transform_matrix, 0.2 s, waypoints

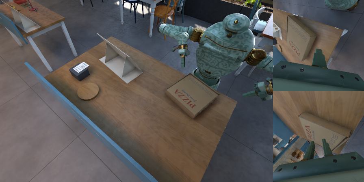R 501 -162 163, 52 50 -70, -80 -2 -60, 26. L 479 296 148, 14 -56 -81, 0 82 -57, 0. Base. Camera 1365 62 924, -47 -37 -80, -63 78 0
right matrix: 0.312 -0.797 0.517 0.501 -0.868 -0.018 0.496 -0.162 -0.386 -0.604 -0.697 0.163; gripper: 0.026
left matrix: -0.990 0.000 0.143 0.479 -0.081 0.821 -0.565 0.296 -0.118 -0.570 -0.813 0.148; gripper: 0.000
base: 0.000 0.000 0.000

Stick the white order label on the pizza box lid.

right matrix: 0.312 -0.797 0.517 0.501 -0.868 -0.018 0.497 -0.163 -0.387 -0.604 -0.697 0.162
left matrix: -0.990 0.000 0.143 0.479 -0.081 0.822 -0.563 0.295 -0.117 -0.569 -0.814 0.148
base: 0.002 -0.022 -0.001
